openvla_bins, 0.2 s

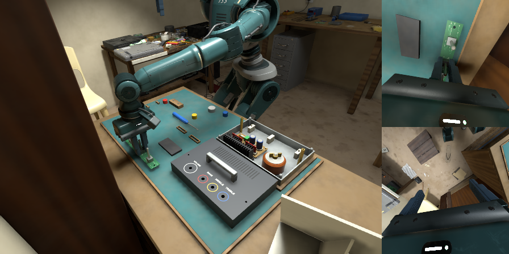R -156 -595 1137, 6 81 58, 24 55 -80, 110. L -152 68 680, 5 81 58, -78 40 -48, 15. Base. Camera 477, -6 -81 -58

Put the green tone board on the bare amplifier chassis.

128 128 128 128 128 128 255 127 110 115 128 128 128 15 128 128 128
